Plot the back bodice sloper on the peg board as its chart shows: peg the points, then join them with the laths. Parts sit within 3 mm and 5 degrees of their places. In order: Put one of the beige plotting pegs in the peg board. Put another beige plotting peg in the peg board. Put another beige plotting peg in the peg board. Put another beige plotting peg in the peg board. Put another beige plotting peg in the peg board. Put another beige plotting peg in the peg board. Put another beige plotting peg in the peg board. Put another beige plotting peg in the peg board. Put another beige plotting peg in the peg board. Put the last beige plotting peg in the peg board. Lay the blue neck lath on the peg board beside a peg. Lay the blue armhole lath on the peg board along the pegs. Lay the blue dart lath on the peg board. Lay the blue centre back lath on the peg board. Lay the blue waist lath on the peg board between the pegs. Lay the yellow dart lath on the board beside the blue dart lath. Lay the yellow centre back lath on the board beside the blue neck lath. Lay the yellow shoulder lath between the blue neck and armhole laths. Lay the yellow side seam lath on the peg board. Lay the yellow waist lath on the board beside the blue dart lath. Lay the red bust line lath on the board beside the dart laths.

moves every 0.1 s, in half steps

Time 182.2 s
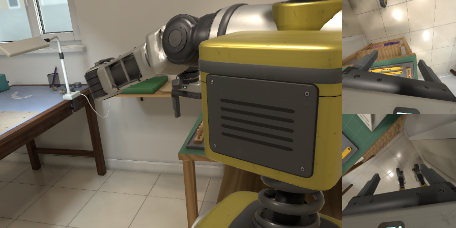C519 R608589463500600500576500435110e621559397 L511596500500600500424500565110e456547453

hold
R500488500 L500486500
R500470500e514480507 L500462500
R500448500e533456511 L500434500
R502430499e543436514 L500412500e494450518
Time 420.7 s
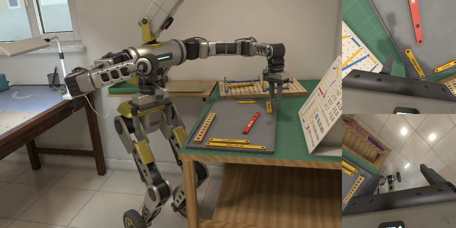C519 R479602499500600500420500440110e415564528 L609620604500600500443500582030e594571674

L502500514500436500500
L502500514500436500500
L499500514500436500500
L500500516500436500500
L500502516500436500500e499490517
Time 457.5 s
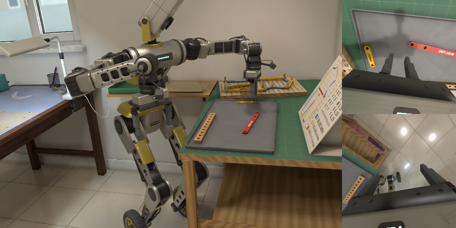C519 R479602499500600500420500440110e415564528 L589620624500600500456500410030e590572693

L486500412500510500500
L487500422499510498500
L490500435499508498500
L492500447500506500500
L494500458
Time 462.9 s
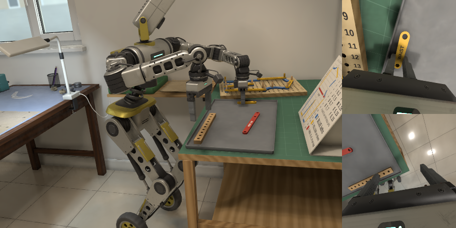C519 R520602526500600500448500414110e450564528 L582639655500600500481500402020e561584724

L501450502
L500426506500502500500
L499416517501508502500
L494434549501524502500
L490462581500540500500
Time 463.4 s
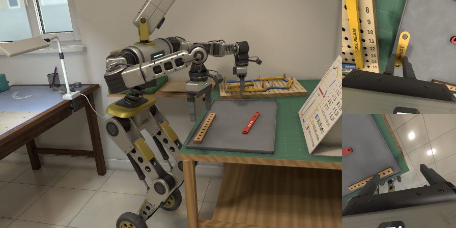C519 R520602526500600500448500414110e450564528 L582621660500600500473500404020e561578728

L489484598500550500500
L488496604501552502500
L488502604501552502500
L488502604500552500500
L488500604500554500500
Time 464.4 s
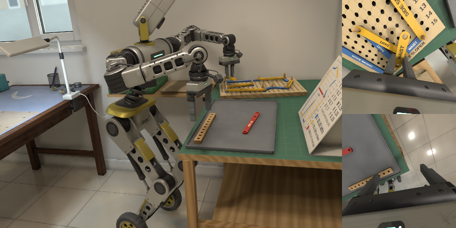C519 R520602526500600500448500414110e450564528 L575619716500600500405500469020e522557766

L491500589500546500500e437476519
L490500579500542500500e448478513
L491500567501536502500
L494502555503528500500
L497510537502518499500
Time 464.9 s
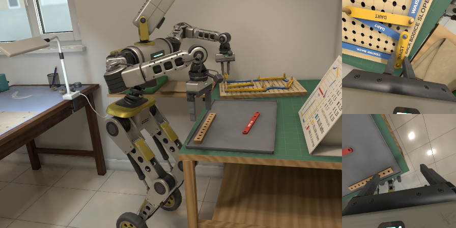C519 R520602526500600500448500414110e450564528 L572620737500600500400500505020e509552769

L498516520500510500500
L499512508
L500506503500502500500
hold
hold
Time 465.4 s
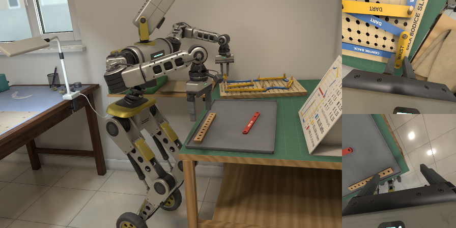C519 R520602526500600500448500414110e450564528 L572622740500600500401500510020e508551769

hold
hold
hold
L502498499
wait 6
L500506500500502500500
L501510502
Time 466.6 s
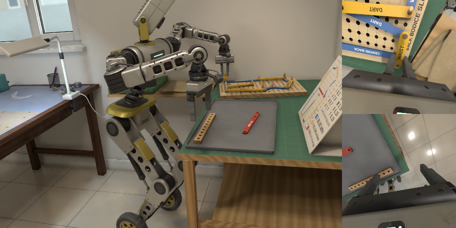C519 R520602526500600500448500414110e450564528 L572623739500600500401500511020e508552769

L501514502
L500518500
L500524500
L500530500
L500530500
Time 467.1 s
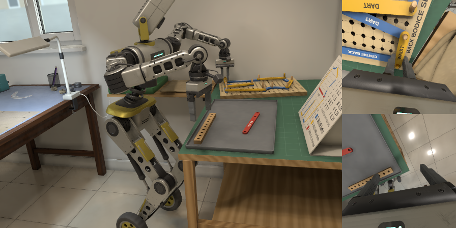C519 R520602526500600500448500414110e450564528 L572629740500600500401500511020e510552769

L500526500
L500516500
hold
hold
L500500500500500500510
hold
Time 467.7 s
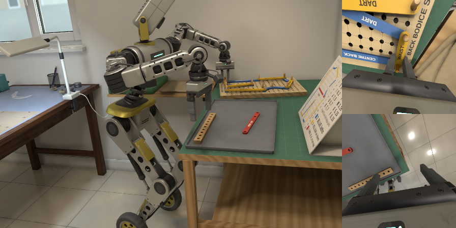C519 R520602526500600500448500414110e450564528 L572632740500600500401500511029e511552768

hold
hold
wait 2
L500474500
L500452494500498500500
L500448466500484500500e498504501
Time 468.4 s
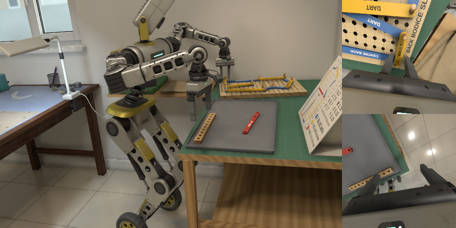C519 R520602526500600500448500414110e450564528 L572625738500600500400500509030e509551769

L501458436500468500500e523516496
L503476411500454500500
L503494398500446500500
L502502391500442500500
L502500391498442501500
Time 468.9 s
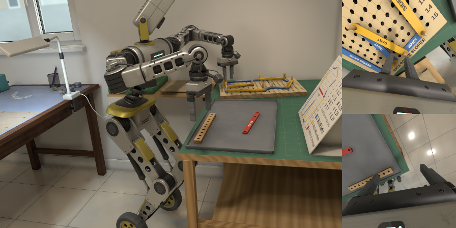C519 R520602526500600500448500414110e450564528 L573621712500600500407500463030e522557766

L504500392498442501500
L504502392500442500500
L502502391500442500500
L502500391500442500500
L504498392500442500500
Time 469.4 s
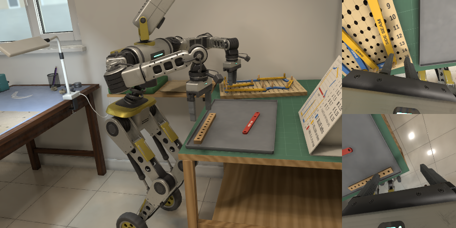C519 R520602526500600500448500414110e450564528 L574621682500600500440500420030e545570751

L504500392499442498500
L502500391499442498500e562530409
L502500391500442500500e555522404
L504500392500442500500
L504500392500442500500
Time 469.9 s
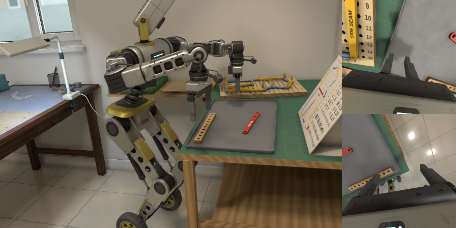C519 R520602526500600500448500414110e450564528 L576621652500600500490500400030e562578725

L504500392500442500500
L502500391499442498500
L502500391499442498500
L504500392499444498500
L504500392499444498500
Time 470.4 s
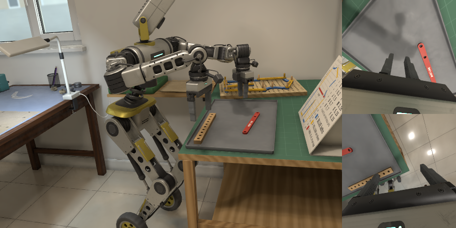C519 R520602526500600500448500414110e450564528 L577621622500600501543501410030e567581695

L504502392500442500500
L504500392499442498500
L503500395499446498500
L504500405497450500500
L506504417499456498500
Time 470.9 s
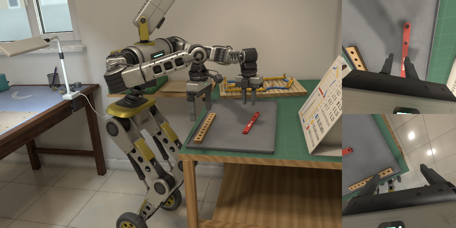C519 R520602526500600500448500414110e450564528 L578621595499600501582501443030e561578666

L506516435499466498500
L504530455499476498500
L503536476499486498500
L502530490
L502518499
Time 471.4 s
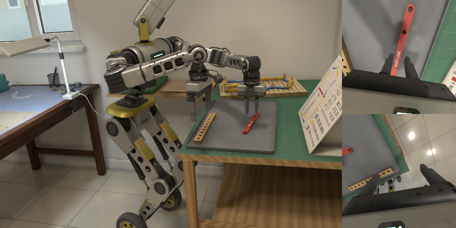C519 R520602526500600500448500414110e450564528 L578628586500600501590500456030e554577653

hold
hold
hold
hold
L500516500
L500532497
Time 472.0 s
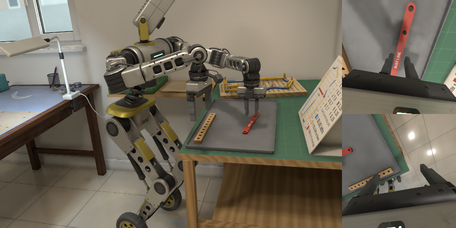C519 R520602526500600500448500414110e450564528 L578631586500600500590500456030e554578654

L500538497
L499536498
L500530500
L500522500
hold
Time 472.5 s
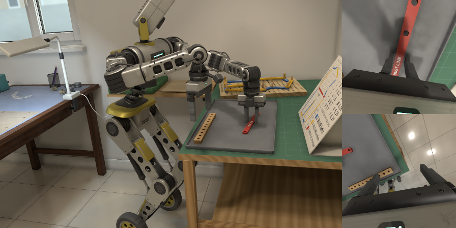C519 R520602526500600500448500414110e450564528 L578639586500600500590500456030e552582653

hold
L500500500498500501470
hold
L501500502500500500500
hold
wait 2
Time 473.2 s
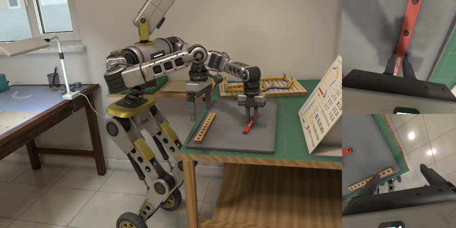C519 R520602526500600500448500414110e450564528 L578639586500600500590500456020e552582653

L500476500
L500450500500502500500
L502426509500508500500
L508416525500516500500
L519434554500534500500
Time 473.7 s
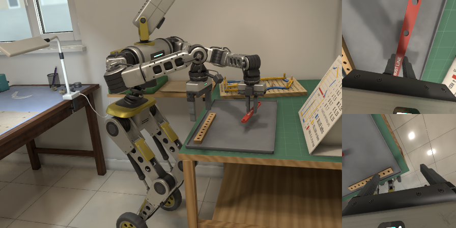C519 R520602526500600500448500414110e450564528 L579627587500600500588500452020e556576657

L528464581501552502500
L533486595501560502500
L533498598501562502500
L534502599500562500500
L534502599500562500500
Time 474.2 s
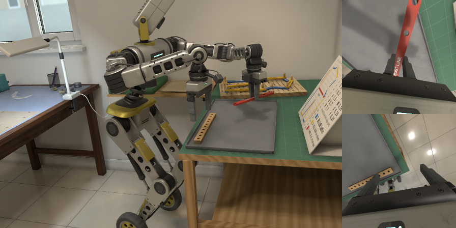C519 R520602526500600500448500414110e450564528 L587619613500600500548499412020e566577681

L533500598501562502500
L533500595501564502500
L534500597500564500500
L533500598500562500500
L534500597500562500500
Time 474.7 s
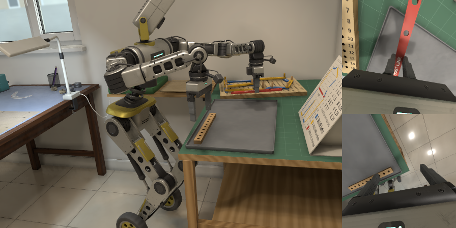C519 R520602526500600500448500414110e450564528 L596619640500600499490499400020e568576706

L534500597501564502500
L534500597502564499500
L534500597502562499500
L534500597500562500500
L534500597500564500500
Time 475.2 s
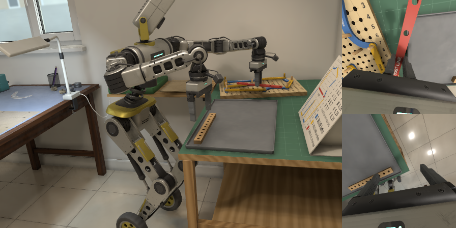C519 R520602526500600500448500414110e450564528 L604619664500600500441500419020e563574725

L533500598500564500500
L533500598500562500500
L534500597502562499500
L533500592502562499500
L530500585500556500500
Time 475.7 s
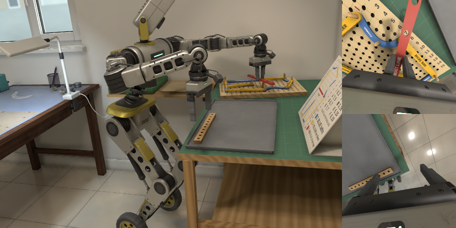C519 R520602526500600500448500414110e450564528 L614619694500600500404500472020e557572737

L526500575500550500500
L523500564502542499500
L518500553503534500500
L511508535501522502500
L507516518500514500500
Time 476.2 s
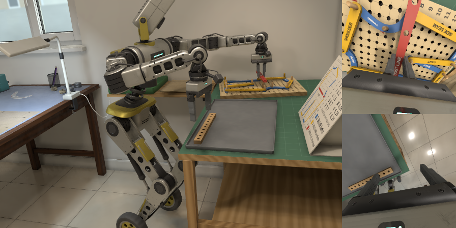C519 R520602526500600500448500414110e450564528 L620620710500600500400500507020e555571740

L504514507
hold
hold
hold
hold
L500504500
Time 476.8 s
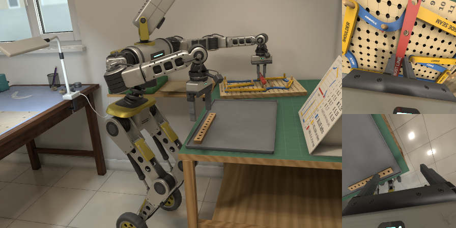C519 R520602526500600500448500414110e450564528 L620622711500600500401500510020e554571741

L500510500
L500514500
L500514500
L500518500
L500522500
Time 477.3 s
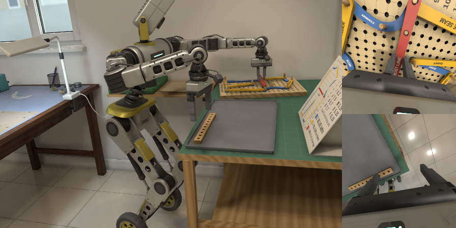C519 R520602526500600500448500414110e450564528 L620626711500600500401500510020e554572741

L500522500
L500520500
L500512500
hold
hold
L500500500500500500510
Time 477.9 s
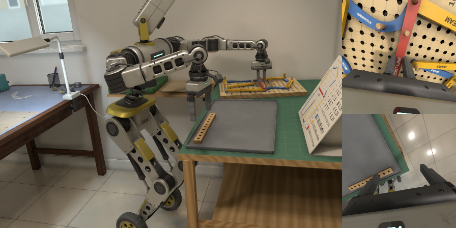C519 R520602526500600500448500414110e450564528 L620630711500600500401500510020e554573741

hold
hold
hold
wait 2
L500478500
L494456500500496500515
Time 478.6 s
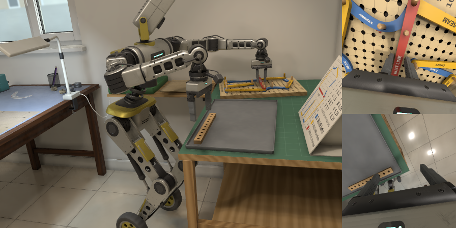C519 R520602526500600500448500414110e450564528 L620627711500600500400500510030e554573741

L469456503500480500500
L441470508500460500520
L422484510500448500500
L414494510498442501518
L412500511498440501500
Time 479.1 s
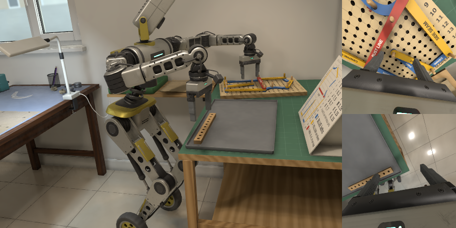C519 R520602526500600500448500414110e450564528 L602621713501600500405501468080e544568753

L412502511498438501518
L411502509498438501500
L411500509501440502512
L411500509500440503500e439474533
L411500509498440501500e435480531
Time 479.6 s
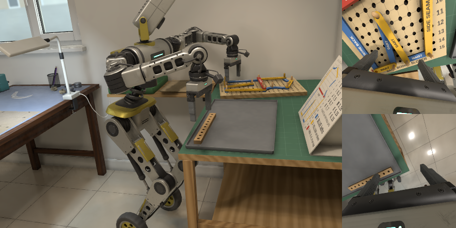C519 R520602526500600500448500414110e450564528 L578621715500600500438500421110e527560764

L411500509498440501500e431476527
L414502510498440501500e431472521
L417506510501444502500e436476517
L427514509500450500500e442480512
L451536507498466501500
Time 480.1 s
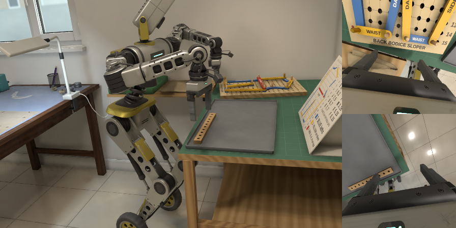C519 R520602526500600500448500414110e450564528 L556623717501600500485500401110e509554769

L476554502500482503500
L492558499
L498552501
L501540502
L500528500
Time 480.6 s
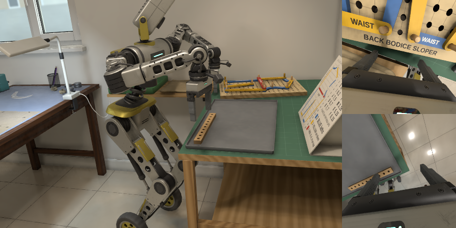C519 R520602526500600500448500414110e450564528 L554637718499600500490500401110e511553769

L500516500
hold
hold
hold
L515500496
L528500492
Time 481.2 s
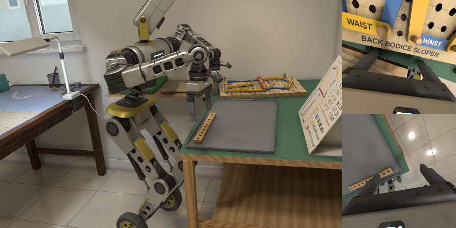C519 R520602526500600500448500414110e450564528 L555638717500600500490500401110e513554768

L534500490
L534498490
L542498488499500496500
L552498487
L558498485
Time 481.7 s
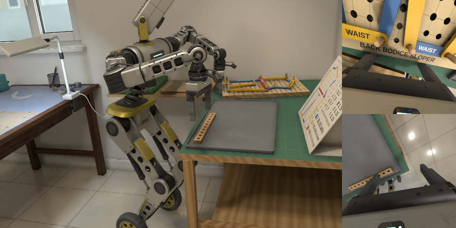C519 R520602526500600500448500414110e450564528 L561638715498600501490500400110e520557767

L555498485
L557496486
L553496489
L552496487
L552496487
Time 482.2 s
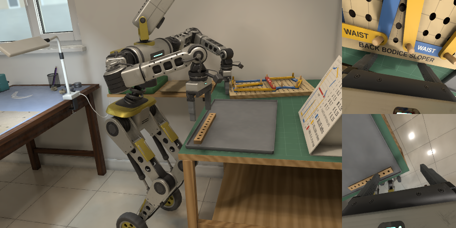C519 R520602526500600500448500414110e450564528 L571639713497600500491500400110e527561764

L554496486
L554496486
L552496487
L548494489
L524482491
